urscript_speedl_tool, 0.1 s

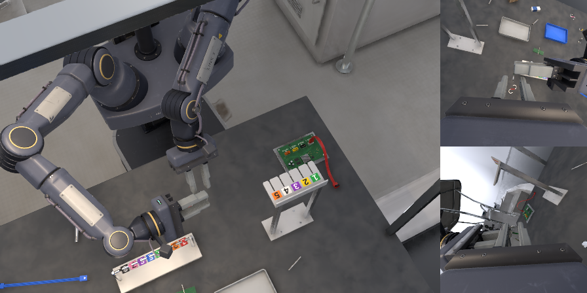R -71 1100 384, 85 16 50, 10 88 -46, 19. L -79 1096 420, 14 84 -52, -85 -16 -50, 26. Base. Camera 1280, -2 90 43, 100 3 0

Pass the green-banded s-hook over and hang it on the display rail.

speedl(in_tool([0.000, 0.000, 0.000, 0.00, 0.00, 0.00]), a=5) # right
rq_move(221) # right
speedl(in_tool([-0.004, -0.003, 0.051, 0.00, 0.00, 0.00]), a=5) # left
rq_move(195) # left
set_base([0.000, 0.000, 0.00])
